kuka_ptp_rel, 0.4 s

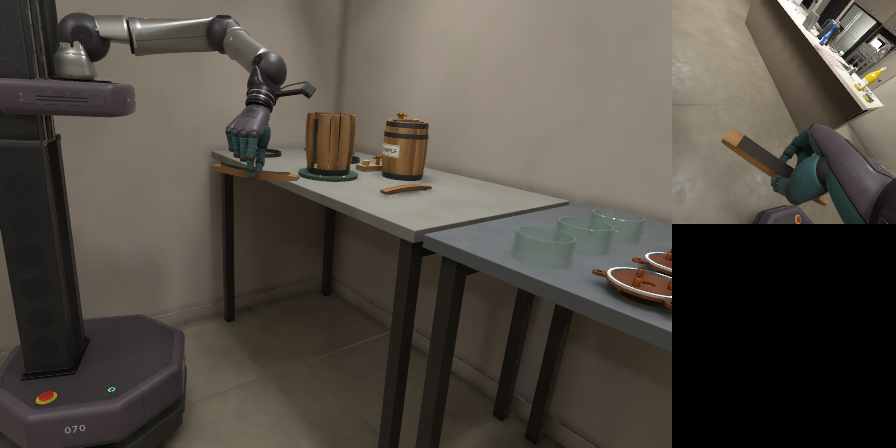R joints -8 83 -73 86 49 50 60, 441 -387 902, 0 0 -100, -50 -86 0, 9, tips 15 30 124, 15 63 126, 7 45 63, -10 43 56, -22 42 51. Torso joints 748. Base. Camera 338 -1303 1073, 29 91 -29, 96 -28 6

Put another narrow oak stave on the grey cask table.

PTP_REL {A1 -0.05, A2 -0.09, A3 0.00, A4 0.18, A5 0.03, A6 -0.10, A7 -0.11}
GRIP(0.0)
SET_base({forward 109.9, left -54.9, turn_left 7.16})
